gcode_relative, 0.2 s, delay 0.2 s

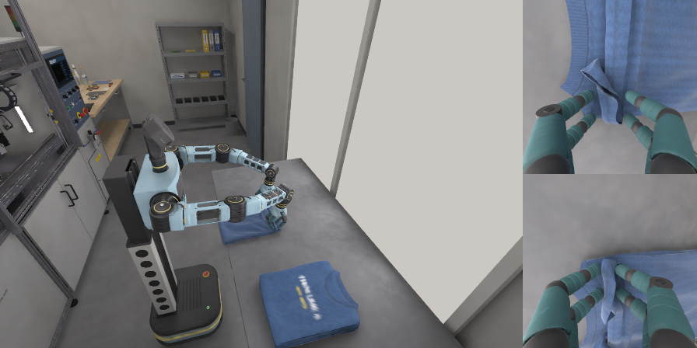R 566 -88 857, -22 -1 -98, -98 -4 22, 18, tips 19 -19 130, 19 15 130, -19 17 129, -19 -16 130. L 558 112 856, -21 -1 -98, -98 -4 21, 40, tips 19 28 131, 19 -28 131, -19 -28 131, -19 28 131. Base. Camera 273 -968 1810, 20 81 -56, 97 -24 1

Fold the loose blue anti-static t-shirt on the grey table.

T1 G91 G1 X9.0 Y0.8 Z4.5 A0.3 B-2.3 C0.0 S38.8
T1 M100 (thumb) 0.0 -9.3 1.0
T1 M100 (index) 0.0 13.1 1.1
T1 M100 (middle) 0.0 10.8 0.7
T1 M100 (ring) 0.0 -12.3 1.0
T2 G91 G1 X9.3 Y0.4 Z4.3 A0.1 B-2.1 C0.0 S40.0
